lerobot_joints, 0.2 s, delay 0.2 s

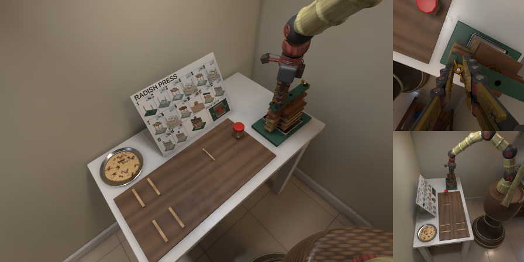R joints -6 21 30 82 0 45 121, 648 67 207, 1 0 -100, 91 -42 1, 15. Torso joints 255. Camera 47 335 801, 62 6 -78, -1 -100 -8
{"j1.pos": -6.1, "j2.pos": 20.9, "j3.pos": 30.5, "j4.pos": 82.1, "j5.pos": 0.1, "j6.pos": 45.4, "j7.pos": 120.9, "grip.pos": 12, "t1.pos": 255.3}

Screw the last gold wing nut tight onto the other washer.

{"j1.pos": -6.1, "j2.pos": 21.2, "j3.pos": 30.2, "j4.pos": 81.7, "j5.pos": 0.5, "j6.pos": 46.2, "j7.pos": 166.4, "grip.pos": 33, "t1.pos": 255.3}
